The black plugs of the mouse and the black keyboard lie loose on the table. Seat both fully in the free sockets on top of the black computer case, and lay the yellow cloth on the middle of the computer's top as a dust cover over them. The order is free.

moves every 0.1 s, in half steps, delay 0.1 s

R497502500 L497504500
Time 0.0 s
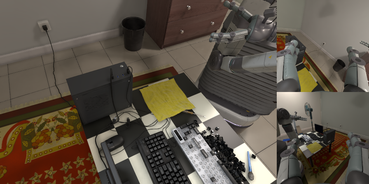C552 R551574553471507404404496529126t500425646i512574647m488574647e650613591 L573578391411507546541465584126t500575645i512426647m488426647e611649418

R496512501e507518499 L496510501e520508498
R493534501499500499500e499546496 L493526501499500499500e545528496
R493554501e494574497 L493544501e558548492
R491558502e493584504 L493552501500500497500e556556489
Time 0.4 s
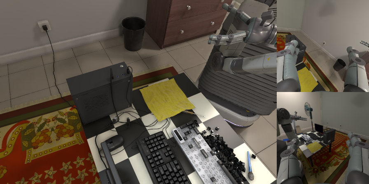C552 R551579553471507404404497529126t500425646i512574647m488574647e649616590 L573582391412508546541466585126t500575645i512426647m488426647e615651419

R496544501500500500500e493578510 L496546498e546552488
R500526497e492568512 L502536496501500501500e542546483
R506506495501500501500e497544511 L503518494e534528490
R503494497e503516506 L502504496503500503500e521508497
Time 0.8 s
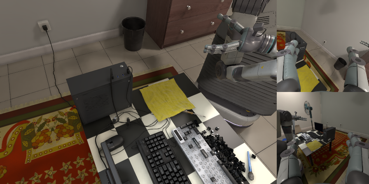C552 R550587554471507404404497529126t500425646i512574647m488574647e646633591 L573590391412508546541465584126t500575645i512426647m488426647e625663417

hold
R497506497 L499506499500500500500
hold
hold
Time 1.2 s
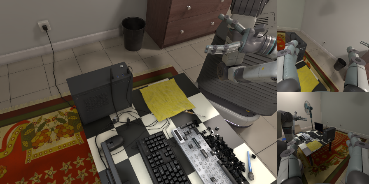C552 R551585553471507405404496529126t500425646i512574647m488574647e645634591 L574590391412507546541465584126t500575645i512426647m488426647e627664416

hold
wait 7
L496504498t500499500i500501500m500501500
L486508494505494493500t500494500i500506500m500506500e527494505
L474514489508488488500t500488500i500512500m500512500e538492506
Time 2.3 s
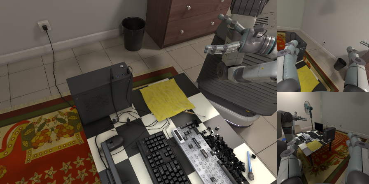C552 R551586553471507404404497529126t500425646i512574647m488574647e645634591 L573590391412507546541465584126t500575645i512426647m488426647e627664416

L461522484511484479500t500488500i500512500m500512500e532492503
L454526480514480476500t500490500i500511500m500511500e523492495
L450528478514478474500t500493500i500511500m500511500e536488491
L450528478514478474500t500495500i500511500m500511500e545484483
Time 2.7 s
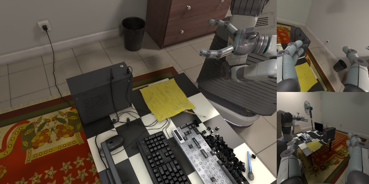C552 R551586553471507405404497529126t500425646i512574647m488574647e645634591 L566594388409516537527454585105t500562646i512439647m488439647e633662416

L449528477515476472500t500495500i500511500m500511500
L447528475515476472500t500494499i500511498m500511498
L449526477515476472500t500493500i500511494m500511494
L449526477515476472500t500492500i500512489m500512489
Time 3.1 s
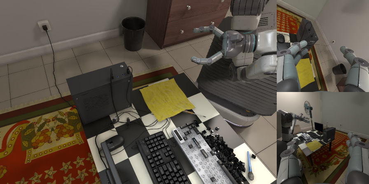C552 R551586553471507404404497529126t500425646i512574647m488574647e645634591 L556600383408531525502442582086t500555646i512452647m488452647e640659410

L446528477515476472500t500491499i500513486m500513486
L447528475514478474500t500491496i500511489m500511489e497478438
L446528477515478472500t500491492i500511494m500511494e488476432
L447528478515476472500t500491489i500510498m500510498e483472429
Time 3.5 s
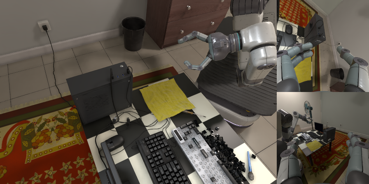C552 R551586553471507404404497529126t500425646i512574647m488574647e645634591 L545605377413547514477436573059t500545645i512469633m488469633e641655397

L447528478515476472500t500488487i500506499m500506499
L446528477515476472500t500489491i500505500m500505500
L447528475515478472500t500492495i500503500m500503500
L447528475515478472500t500494499i500502500m500502500
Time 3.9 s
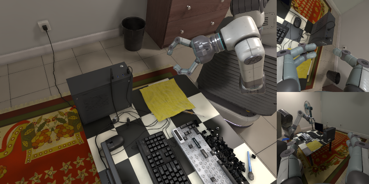C552 R551586553471507404404497529126t500425646i512574647m488574647e645634591 L534611372423563506452435559037t500532631i512477631m488477631e635648380

L446528477515476472500t500495500
L446528477515476472500t500496500e456450435
L446528477514478474500t500495499i500502499m500502499e461440435
L444528475515478472500t500498500i500501500m500501500e457440442
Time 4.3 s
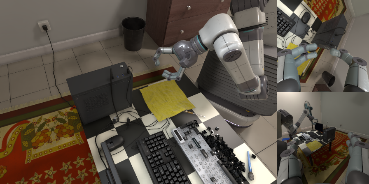C552 R551586553471507405404497529126t500425646i512574647m488574647e645634591 L523617367436577503431441542029t500525630i512479631m488479631e625639366

L444528475515478472500t500498499i500502499m500502499e457434445
L446530477515476472500t500499500i500499500m500499500e455436452
L447538478515476472500i500499500m500499500
L447542478514478474500e452452471
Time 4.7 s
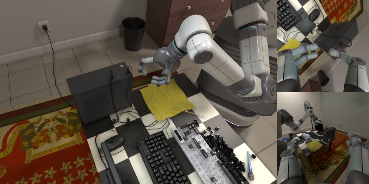C552 R551586553471507404404497529126t500425646i512574647m488574647e645634591 L513623362453588503414454523025t500522629i512480630m488480630e615625354

L453560481514478474500e461452476
L458580487515478472500
L463596493515478475500
L469606496514480476500
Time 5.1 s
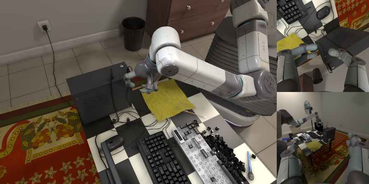C552 R551586553471507405404497529126t500425646i512574647m488574647e645634591 L503635359471596507404471504026t500522629i512479630m488479630e605616349

L472612499512482478500
L475608499511482479500
L477600499511484482500
L480586499509486483500
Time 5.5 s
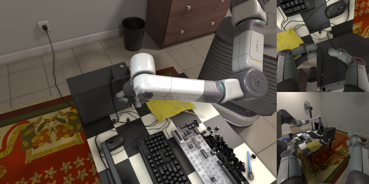C552 R551586553471507405404497529126t500425646i512574647m488574647e645634591 L498658358487598513401489488026t500522629i512479630m488479630e596616350

L483572499508488488500
L487552501506492492500
L493530501503496494500
hold
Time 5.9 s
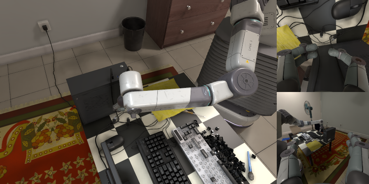C552 R551586553471507405404497529126t500425646i512574647m488574647e645634591 L495672358495598518402499479026t500522629i512479630m488479630e590617352

hold
hold
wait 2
L494508500
hold
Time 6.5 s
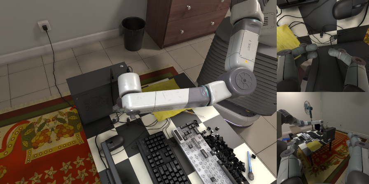C552 R551586553471507404404497529126t500425646i512574647m488574647e645634591 L495673359496598518402500479026t500522629i512479630m488479630e589617352

hold
hold
L498526507497500500500
L499550514e510516505
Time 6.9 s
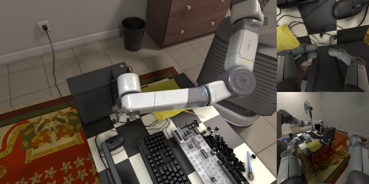C552 R551586553471507404404497529126t500425646i512574647m488574647e645634591 L495674359496598518402500479026t500522629i512479630m488479630e589617352

L499566520494502500500e508522509
L498572524493502498500
L499570525493500498500
L501568521494500500500
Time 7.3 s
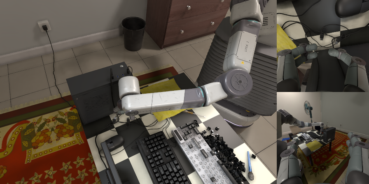C552 R551586553471507405404497529126t500425646i512574647m488574647e645634591 L495686363497599514402500480026t500522629i512479630m488479630e588621354

L499558517
L498544513497500500500
L498526507
hold
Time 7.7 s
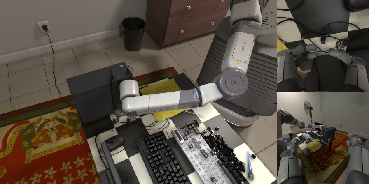C552 R551586553471507404404497529126t500425646i512574647m488574647e645634591 L495697366497599511402500480026t500522629i512479630m488479630e587623356

hold
hold
L499522499494502497500
L500540497490504495500
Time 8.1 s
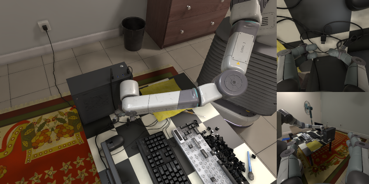C552 R551586553471507404404497529126t500425646i512574647m488574647e645634591 L495698367497599510402500480026t500522629i512479630m488479630e587624356

L499542499492504497500
L497532500
L499520499
L499510499500502500500
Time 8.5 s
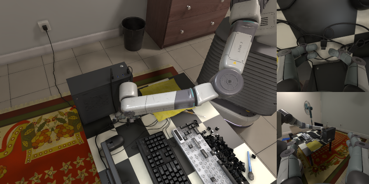C552 R551586553471507404404497529126t500425646i512574647m488574647e645634591 L496705366500600505402501482026t500522629i512479630m488479630e585624358

hold
L497504500500500500500
hold
L496508501
L494512500500498500500
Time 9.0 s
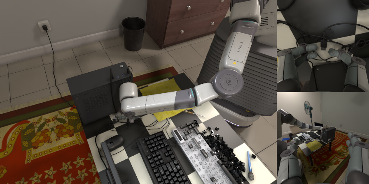C552 R551586553471507404404497529126t500425646i512574647m488574647e645634591 L496706366499600505402500482026t500522629i512479630m488479630e585624358

L496514498
L497514500
L497512500
L497510500
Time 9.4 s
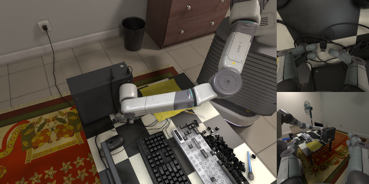C552 R551586553471507404404497529126t500425646i512574647m488574647e645634591 L495708366499600505402500481026t500522629i512479630m488479630e584625358

L499512499
L499512499
L497504500
hold
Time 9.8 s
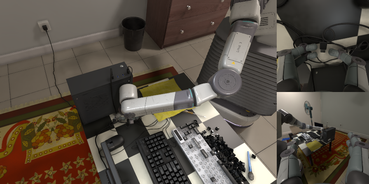C552 R551586553471507404404497529126t500425646i512574647m488574647e645634591 L495708366499600505402500481025t500522629i512479630m488479630e584625359

hold
hold
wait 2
L499484499
L494462497501504501500
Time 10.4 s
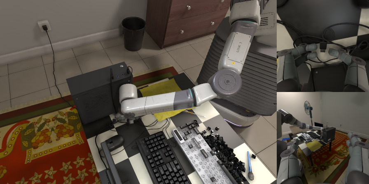C552 R551586553471507404404497529126t500425646i512574647m488574647e645634591 L495708366499600505402500481026t500522629i512479630m488479630e584625358

L482458489503512500500
L471466480506522500500
L461476476507528499500
L457488477509530498500
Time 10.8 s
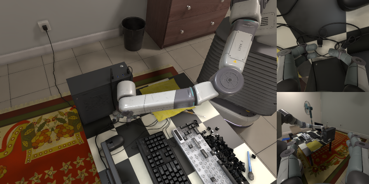C552 R551586553471507404404497529126t500425646i512574647m488574647e645634591 L493700364499600507401500490026t500522629i512479630m488479630e583621357

L454498483510530499500
L455508490508530500500
L459512494506526500500
L463514496506522500500
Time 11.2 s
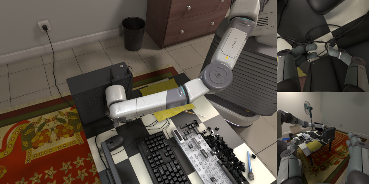C552 R551586553471507405404497529126t500425646i512574647m488574647e645634591 L484698361502599514401501512026t500522629i512479630m488479630e572619361

L470514497504518502500
L476512498503514500500
L485510498
L490508498500502500500
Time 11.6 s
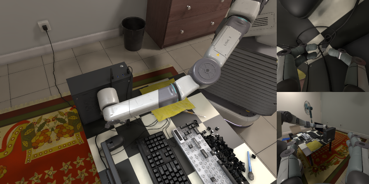C552 R551586553471507404404497529126t500425646i512574647m488574647e645634591 L478699361504599516403500526026t500522629i512479630m488479630e564620366

L496506498
hold
hold
hold
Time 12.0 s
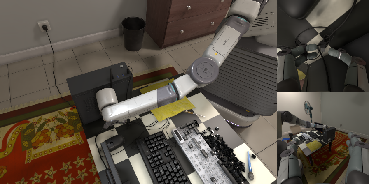C552 R551586553471507404404497529126t500425646i512574647m488574647e645634591 L478700361504599516404499527026t500522629i512479630m488479630e563620367

L496516498
L496526498501502499500
L496532501
L494528500500502500500
L496528498
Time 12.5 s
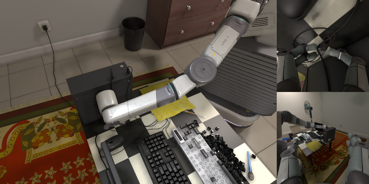C552 R551586553471507405404497529126t500425646i512574647m488574647e645634591 L478703361505598517404500528026t500522629i512479630m488479630e562621369

L496526498
L496518498
hold
hold
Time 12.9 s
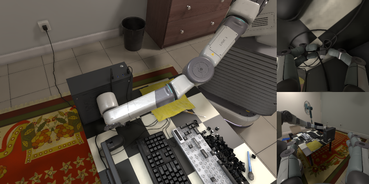C552 R551586553471507404404497529126t500425646i512574647m488574647e645634591 L478707361505598517404500528026t500522629i512479630m488479630e561622371

hold
L494506497t500495500i500505500m500505500
hold
hold
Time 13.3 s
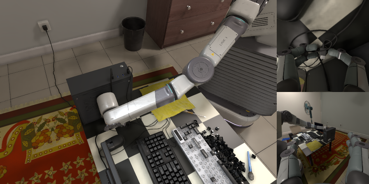C552 R551586553471507404404497529126t500425646i512574647m488574647e645634591 L478707361505598517404500528022t500520629i512481630m488481630e561622371

Lt500497500i500505500m500505500
Lt500498500i500505500m500505500
Lt500497500i500505500m500505500
Lt500502500i500502500m500505500
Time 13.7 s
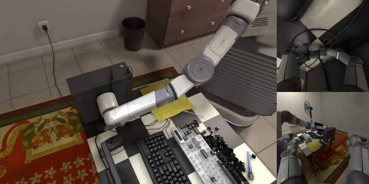C552 R551586553471507404404497529126t500425646i512574647m488574647e645634591 L478707361505598517404500528014t500517630i512486631m488485631e561622371

Li500499500m500506500
Lm500506499
Lm500506499
Lm500507499
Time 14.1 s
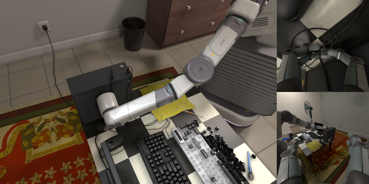C552 R551586553471507404404497529126t500425646i512574647m488574647e645634591 L478707361505598517404500528015t500519630i512486631m488489632e561622371

Lt500496499i500502499m500503498
Lt500492497i500505498m500505496
Lt500489494i500508496m500508494
Lt500489494i500508496m500509494
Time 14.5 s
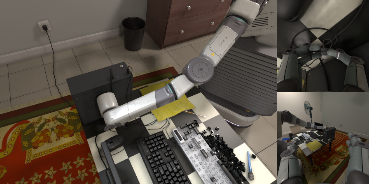C552 R551586553471507404404497529126t500425646i512574647m488574647e645634591 L478707361505598517404500528012t500517629i512487630m488490632e561622371

Lt500491496i500506497m500508495
Lt500493497i500505498m500507496
hold
Lm500507496
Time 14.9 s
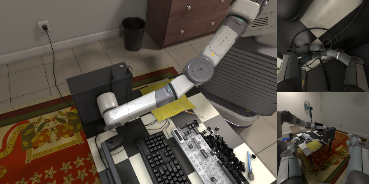C552 R551586553471507404404497529126t500425646i512574647m488574647e645634591 L478707361505598517404500528010t500516629i512487630m488490631e561622371

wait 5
L494506497
hold
hold
hold
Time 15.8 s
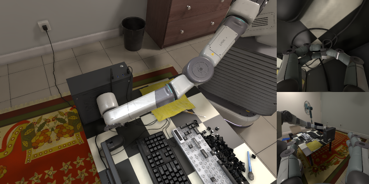C552 R551586553471507404404497529126t500425646i512574647m488574647e645634591 L478707361505598517404500528011t500517629i512487630m488490631e561622371

L494498497
L494488497
L496482498
L496482498
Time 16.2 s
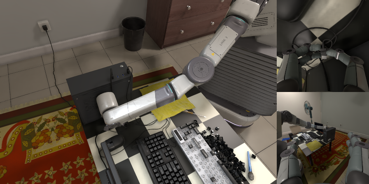C552 R551586553471507404404497529126t500425646i512574647m488574647e645634591 L478705361504599517404500528011t500517629i512487630m488490631e561622370

L494478497
L494474497e515490481
L496474498
L497478500
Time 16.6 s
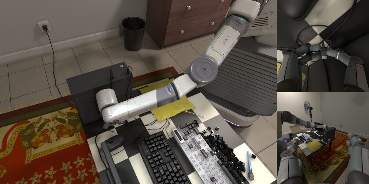C552 R551586553471507404404497529126t500425646i512574647m488574647e645634591 L478700361504599517404499528011t500517629i512487630m488490631e563620367

L496482498
L496490498500500497500
L494498497
hold
